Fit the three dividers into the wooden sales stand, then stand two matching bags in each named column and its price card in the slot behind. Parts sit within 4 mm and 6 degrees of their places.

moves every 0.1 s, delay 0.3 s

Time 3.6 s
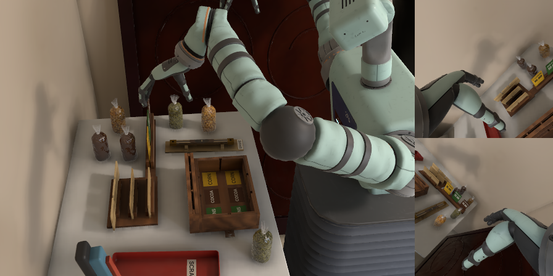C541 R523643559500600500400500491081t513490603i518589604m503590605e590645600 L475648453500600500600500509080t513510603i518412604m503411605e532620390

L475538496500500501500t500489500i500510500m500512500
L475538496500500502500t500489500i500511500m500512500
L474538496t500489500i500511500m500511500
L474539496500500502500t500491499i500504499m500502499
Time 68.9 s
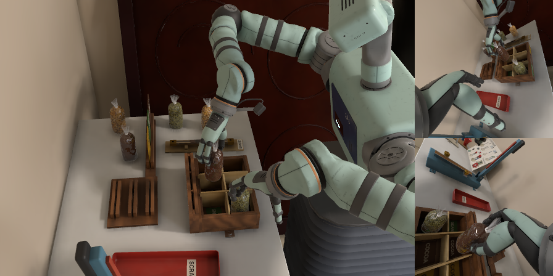C541 R502691452499600501436500423034t513515605i518562605m504561605e513645545 L522668393499600500577500436080t513510603i518411604m503411606e601630338

hold
hold
hold
hold
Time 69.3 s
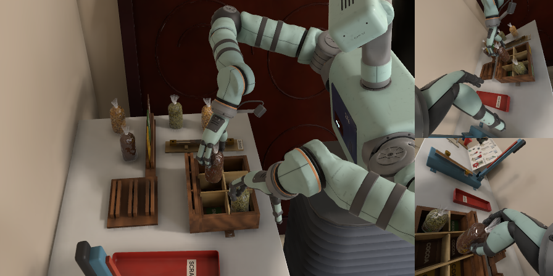C541 R502691452499600500436500423034t513515605i518562605m504561605e513645545 L523668393499600500577501436080t513510603i518411604m503411606e601630338

R500499501
hold
hold
hold
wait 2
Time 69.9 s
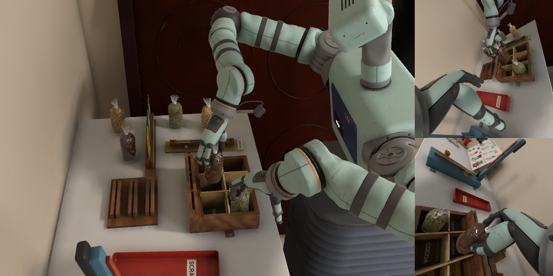C541 R502692452499600500436500423034t513515605i518562605m504561605e513645545 L522668393499600500577501436080t513510603i518411604m503411606e601630338

hold
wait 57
R500505501
R499512501
R500512501
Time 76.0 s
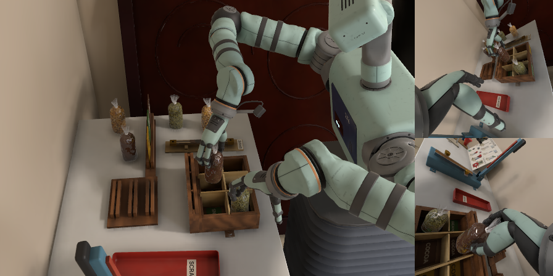C541 R502692452499600500436500423034t513515605i518562605m504561605e513645545 L522668393499600500577501436080t513510603i518411604m503411606e601630338

R501510501
R501506501
R501503501
hold
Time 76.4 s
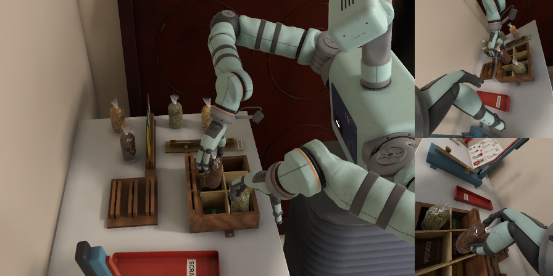C541 R501697452499600500436500423034t513515605i518562605m504561605e513649545 L522668393500600500577500436080t513510603i518411604m503411606e601630338

hold
hold
hold
hold
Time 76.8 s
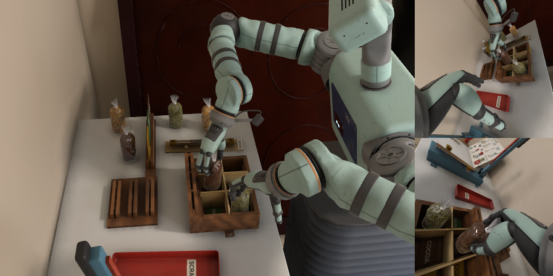C541 R501698452499600500436500423034t513515605i518562605m504561605e512650545 L522668393499600500577501436080t513510603i518411604m503411606e601630338

hold
hold
hold
hold
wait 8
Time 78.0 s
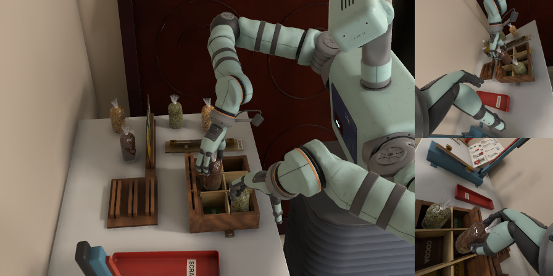C541 R501698452499600500436500423034t513515605i518562605m504561605e512650545 L522668393499600500577501436080t513510603i518411604m503411606e601630338

hold
hold
hold
hold
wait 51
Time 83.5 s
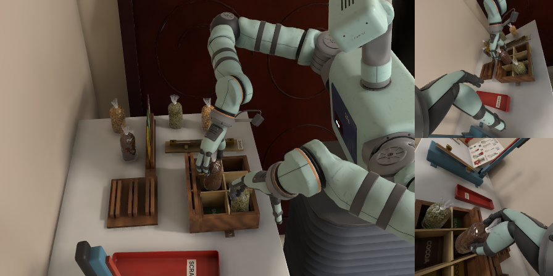C541 R501698452499600500436500423034t513515605i518562605m504561605e512650545 L522668393499600500577501436080t513510603i518411604m503411606e601630338

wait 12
R501500501
R501509501
R501519501
R501521501
R501518501
R501511501
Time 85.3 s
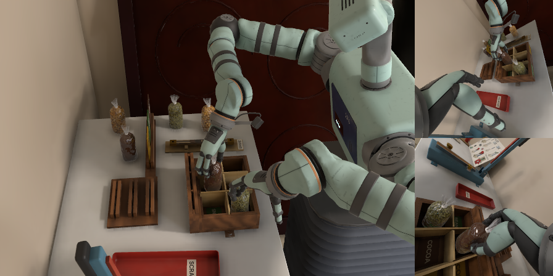C541 R501703452500600500436500423034t513515605i518562605m504561605e512653545 L523668393499600500577501436080t513510603i518411604m503411606e601630338

R501505501
hold
hold
hold
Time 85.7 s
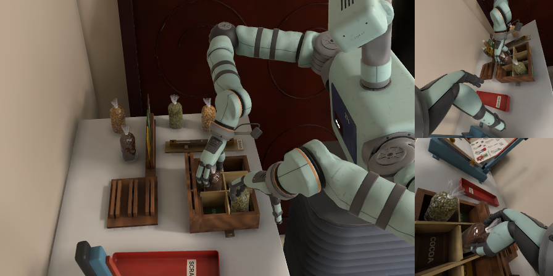C541 R501709452499600500436500423034t513515605i518562605m504561605e512657544 L522668393499600500577501436080t513510603i518411604m503411606e601630338

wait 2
Rt500501500i499500500m500501500
Rt500496500i500505500m500506500
Rt500491500i500510500m500511500
Rt500490500i500511500m500512500
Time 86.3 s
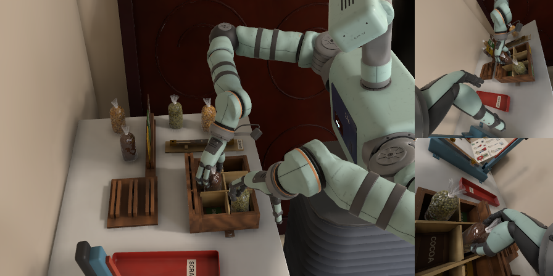C541 R501709452499600500436500423035t513515605i518562605m504561605e512658544 L522668393499600500577501436080t513510603i518411604m503411606e601630338

R501499501
hold
hold
hold
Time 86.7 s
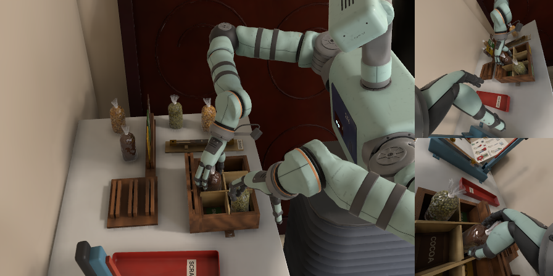C541 R501709452499600500436500423056t513505605i518574605m503573605e512658544 L522668393499600500577501436080t513510603i518411604m503411606e601630338

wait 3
R501486501
R501472501
R501461501
R501457504
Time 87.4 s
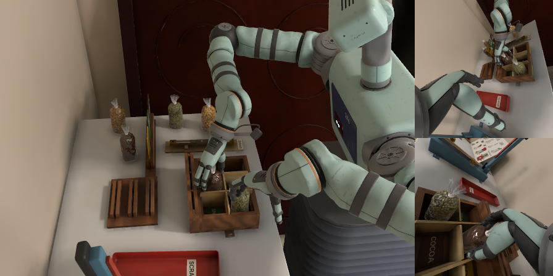C541 R501707452500600500436500423058t513504605i518575605m503575605e512656545 L522668393500600500577500436080t513510603i518411604m503411606e601630338

R501463514
R500474526500499500500
R499484539500497500500
R499491549500495499500
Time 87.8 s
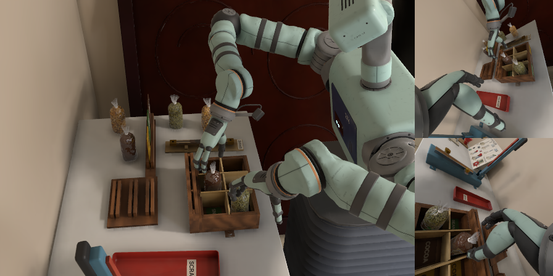C541 R501691455499600500436500423058t513504605i518575605m503575605e514645548 L523668392499600500577501436080t513510603i518411604m503411606e601630338

R500496554500494499500
R500499555500494500500
R500502554500494500500
R499504553501494499500
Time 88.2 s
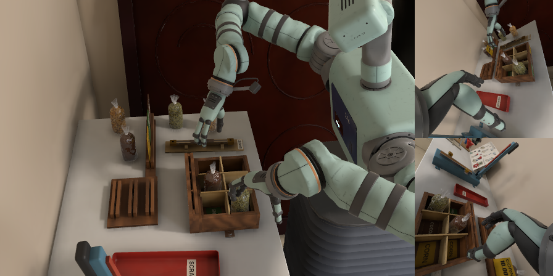C541 R500686475500600500441500419058t513504605i518575605m503575605e524644567 L522668393499600500577501436080t513510603i518411604m503411606e601630338

R499505553501494499500
R499505554500494499500
R499506554500494500500
R499507553501494500500
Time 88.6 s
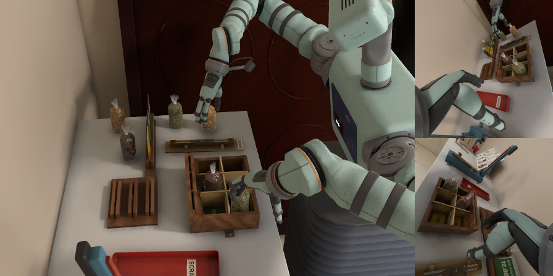C541 R500688498500600500449500414058t513504605i518575605m503575605e542644585 L522668393499600500577501436080t513510603i518411604m503411606e601630338

R500508549501495499500
R500510543
R500511528501499500500
R500510514
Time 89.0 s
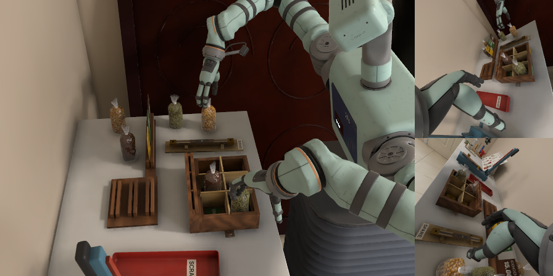C541 R500692521500600499457500410058t513504605i518575605m503575605e560641593 L523668393499600500577501436080t513510603i518411604m503411606e601630338

R500506506
hold
hold
R502498499
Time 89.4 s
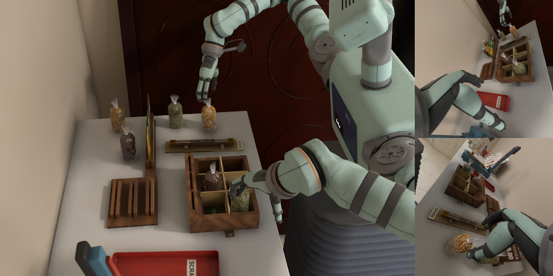C541 R499696529501600500457500410058t513504605i518575605m503575605e564640595 L522668393499600500577500436080t513510603i518411604m503411606e601630338

hold
hold
hold
hold
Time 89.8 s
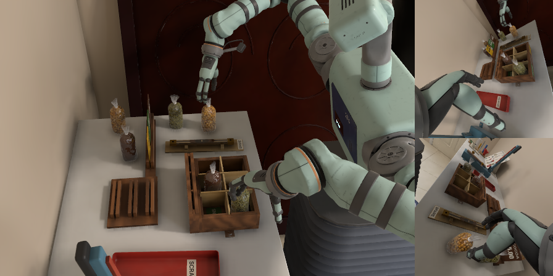C541 R499696529501600500457500410058t513504605i518575605m503575605e564640595 L522668393499600500577500436080t513510603i518411604m503411606e601630338

hold
R501499499
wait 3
R501507499
R501517499499499501500
R501524500
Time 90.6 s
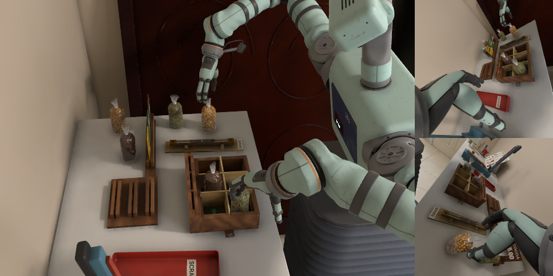C541 R499696529501600500457500410058t513504605i518575605m503575605e564640595 L522668393499600500577500436080t513510603i518411604m503411606e601630338

R501528500
R501525500
R501518500
R501510500
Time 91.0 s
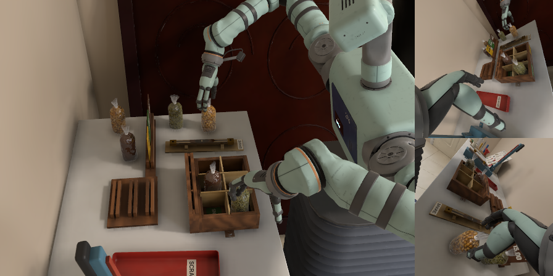C541 R499707529500600499458499409058t513504605i518575605m503575605e562644595 L522668393499600500577500436080t513510603i518411604m503411606e601630338

R502505500
hold
R501499500
hold
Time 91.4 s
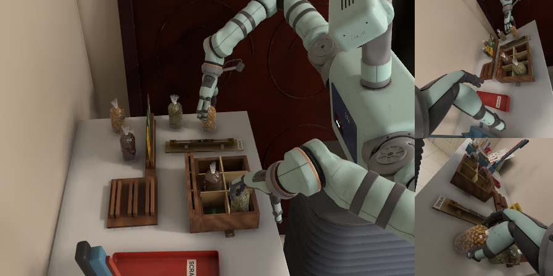C541 R499713529500600499458499409058t513504605i518575605m503575605e561646595 L522668393499600500577500436080t513510603i518411604m503411606e601630338

hold
Rt500505500i500495500m500494500
Rt500511500i500489500m500489500
Rt500503500i500498500m500499500
Rt500507500i500496500m500499500
Rt500503500i500496500m500496500
Rm500495500
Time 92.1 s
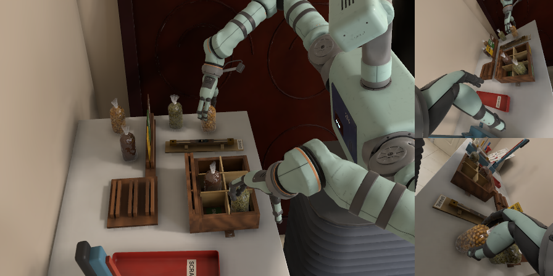C541 R499713529500600499458499409045t513510605i518568605m504568605e561646595 L522668393499600500577500436080t513510603i518411604m503411606e601630338

Rt500503500i500496500m500495500
Rt500504500m500499500
Rt500508499i500495499m500499500
Rm500499499
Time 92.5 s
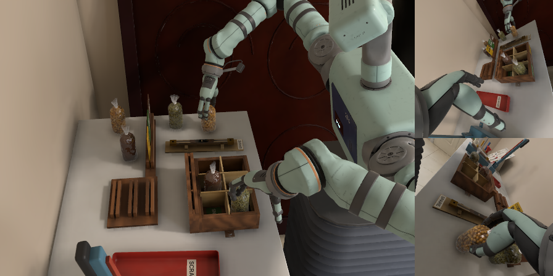C541 R499713529500600499458499409041t513512605i518565606m504565605e561646595 L522668393499600500577500436080t513510603i518411604m503411606e601630338

Rt501508499i500495500m500498500
Ri500495500m500497500
hold
hold
R501492500t500504500
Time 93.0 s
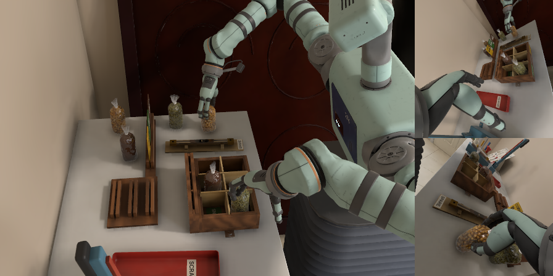C541 R499713529500600499458499409033t513517604i518562605m504563605e561646595 L522668393499600500577500436080t513510603i518411604m503411606e601630338

R501482500t500503500i500498500
R501473494t500502500
R502468485500501500500m500498500
R502468473500503500500e488494494
R501473461500505500500e477500491
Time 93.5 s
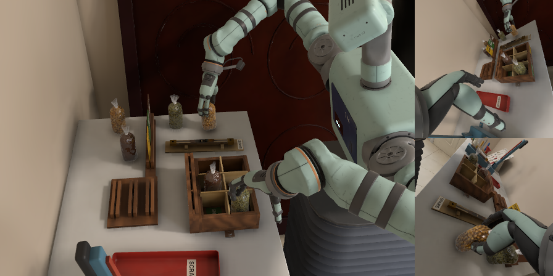C541 R499708528500600499458499409033t513517605i518561606m504563605e562644595 L522668393500600500577500436080t513510603i518411604m503411606e601630338

R501479454500507500500
R502484452500507500500t500502500
R503486451499507500500
R503488450499508500500
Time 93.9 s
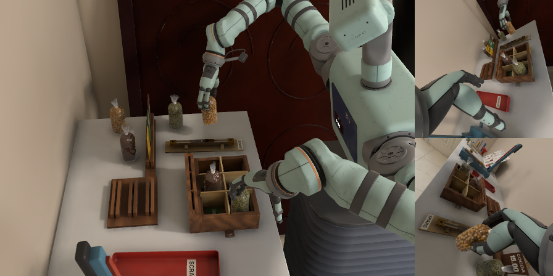C541 R500696515500600500453500412033t513516605i518561606m504562606e553644591 L523668393499600500577500436080t513510603i518411604m503411606e601630338

R502489450500508501500
R502490450499507501500
R503493452499506500500
R503496456499505500500
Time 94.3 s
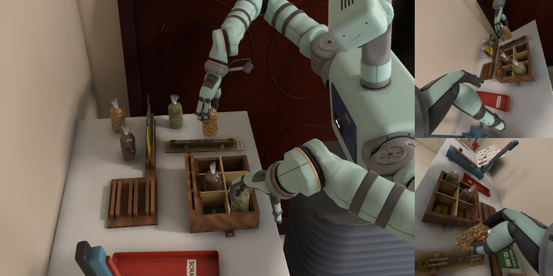C541 R500691493500600500443500418034t513515605i518561606m504562606e535646579 L522668393500600500577500436080t513510603i518411604m503411606e601630338

R502500466499503500500
R502505481
R502505493
R501502499
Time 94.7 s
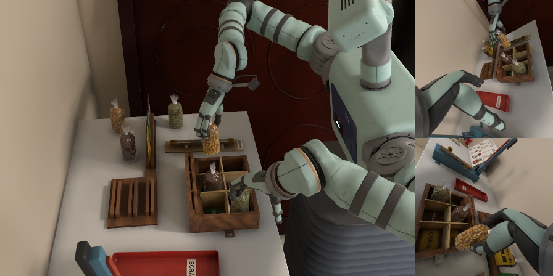C541 R500689472499600500437500423034t513515605i518561606m504562606e521645563 L522668393500600500577500436080t513510603i518411604m503411606e601630338

hold
hold
hold
hold
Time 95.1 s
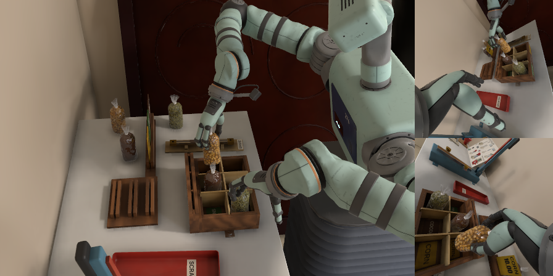C541 R500691468500600500436500423034t513515605i518561606m504562606e520647561 L523668393499600500577500436080t513510603i518411604m503411606e601630338

hold
hold
R501498502
hold
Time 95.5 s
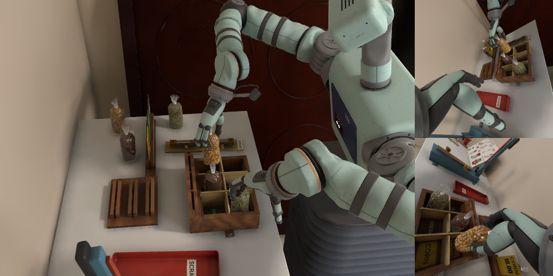C541 R500691468500600500436499423034t513515605i518561606m504562606e520647561 L522668393499600500577501436080t513510603i518411604m503411606e601630338

hold
R501498501
hold
hold
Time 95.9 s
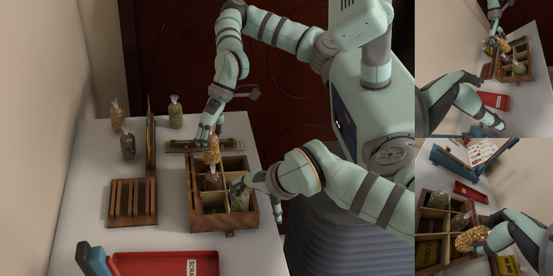C541 R500691469500600500436499423034t513515605i518561606m504562606e520647561 L522668393499600500577500436080t513510603i518411604m503411606e601630338

R499499502
R497501503
R498506503
R500511502
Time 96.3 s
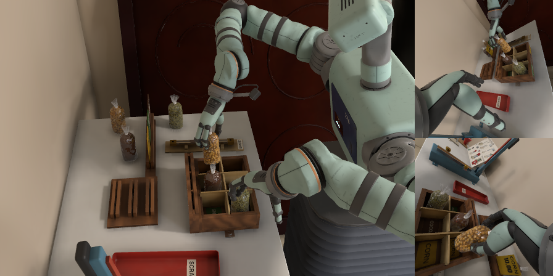C541 R500691469500600500437499423034t513515605i518561606m504562606e520647562 L522668393499600500577500436080t513510603i518411604m503411606e601630338

R501512501
R501509500
R501506500
R501503501
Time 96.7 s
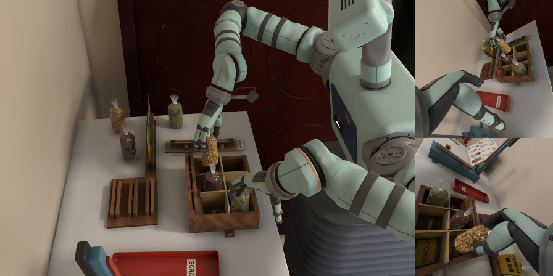C541 R499695470500600500436499423034t513515605i518561606m504562606e520650562 L522668393499600500577500436080t513510603i518411604m503411606e601630338

hold
hold
hold
hold
